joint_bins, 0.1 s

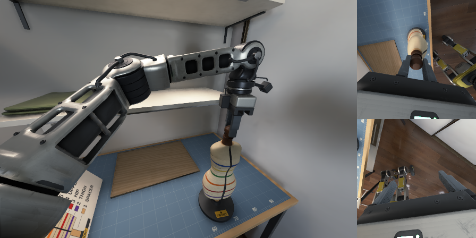R joints 150 85 -124 129 -70 107 -135, 287 -337 1061, 0 0 -100, 0 -100 0, 110. L joints 115 14 -96 68 -67 99 -10, 494 53 1119, 0 0 -100, -91 -42 0, 30. Torso joints 397. Base. Head 28 24. Camera 121 43 1305, 81 43 -40, 47 -88 0

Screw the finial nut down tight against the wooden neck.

128 128 128 128 128 128 128 255 126 128 130 128 126 129 108 47 128 128 128 128 128 128
